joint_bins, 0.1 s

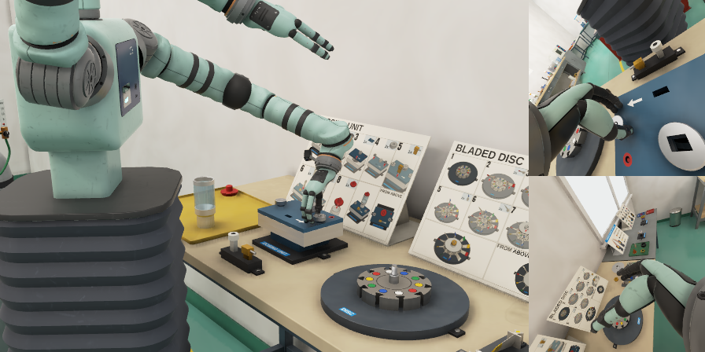R joints -10 147 37 137 -122 49 -5, 406 -145 546, 61 66 -43, 57 -75 -33, 81, tips 13 -10 103, 18 89 104, 3 90 105. L joints 52 42 -66 61 138 -90 -77, 447 208 102, 0 0 -100, 51 86 0, 34, tips 14 -16 105, 20 -63 105, 5 -63 105. Torso joints 435. Base. Camera 325 -1212 610, 0 96 -27, 100 -1 -2

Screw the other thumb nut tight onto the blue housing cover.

128 128 128 128 128 128 128 255 128 128 128 128 128 128 128 128 128 129 125 128 122 129 126 126 108 128 128 128 128 128 128 128 128 128 128 128 128 128
